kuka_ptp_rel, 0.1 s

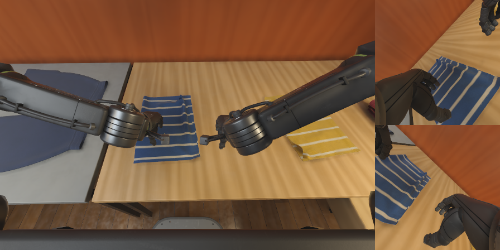R joints 117 34 -129 144 48 -74 121, 383 -104 902, -1 0 -100, 100 -3 -1, 54, tips 13 6 105, 18 72 106, 3 73 105, -10 73 102, -23 75 92. L joints 107 42 -120 142 45 -73 103, 395 99 902, 0 -1 -100, -99 14 0, 54, tips 13 -6 105, 18 -72 105, 3 -73 105, -11 -73 102, -23 -75 92. Torso joints 668. Base. Head 0 54. Camera 126 1 1328, 58 0 -81, 0 -100 0

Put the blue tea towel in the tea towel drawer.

R: PTP_REL {A1 0.05, A2 0.22, A3 -0.10, A4 0.17, A5 -0.16, A6 0.01, A7 0.00}
R: GRIP(53.9)
L: PTP_REL {A1 0.00, A2 -0.24, A3 0.09, A4 0.03, A5 0.08, A6 -0.19, A7 0.16}
L: GRIP(53.8)
SET_base({forward 2.8, left 18.6, turn_left 0.00})
